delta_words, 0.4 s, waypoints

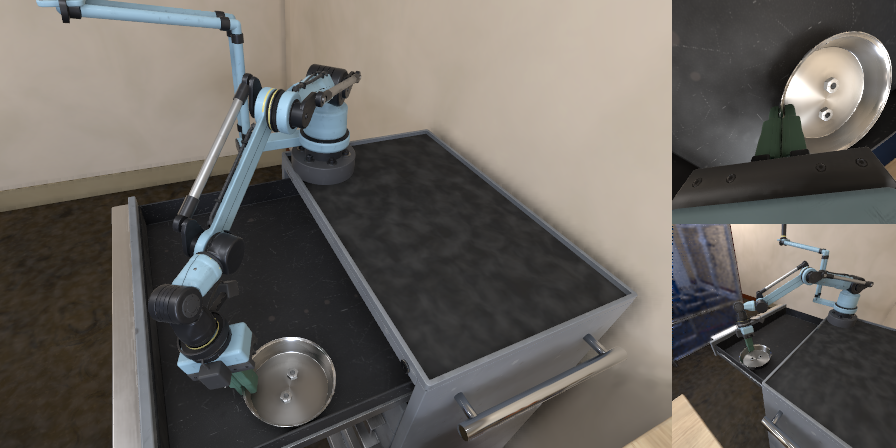R -106 599 304, 32 95 2, 94 -32 6, 6. Camera 630, 4 65 76, 100 -6 0

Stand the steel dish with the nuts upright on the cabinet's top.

R up 5 tipaway 0 close 6
